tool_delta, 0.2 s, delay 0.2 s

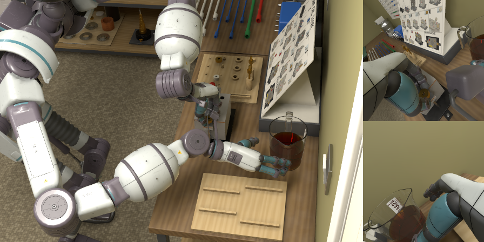R 180 1296 1170, 70 50 52, 60 0 -80, 116, tips 22 -11 153, 30 126 155, 6 126 154. L -7 1249 1297, 3 100 -1, -58 1 -81, 18, tips 22 -39 153, 33 -78 155, 9 -76 154. Base. Camera 2238, -5 70 72, 100 7 0

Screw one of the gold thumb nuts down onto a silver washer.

R500500500500500500501t500500500i500501500m500500500 L500500503500500500485t500487497i499507498m500507497 B500500500
